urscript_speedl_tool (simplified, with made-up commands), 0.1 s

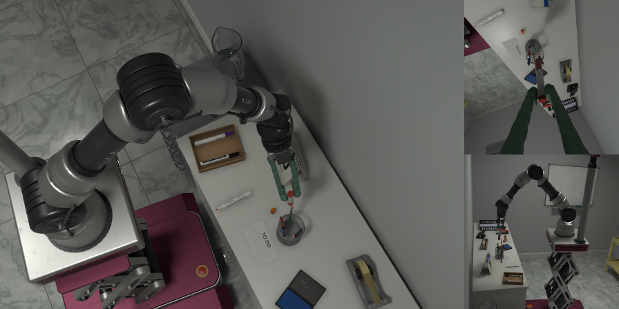R 96 1248 372, 21 86 -48, 96 -7 28, 15. Camera 1561, -4 93 36, 100 4 0

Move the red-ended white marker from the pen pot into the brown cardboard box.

speedl(in_tool([0.146, -0.112, -0.054, 0.01, 0.41, 0.86]), a=5)
rq_move(225)
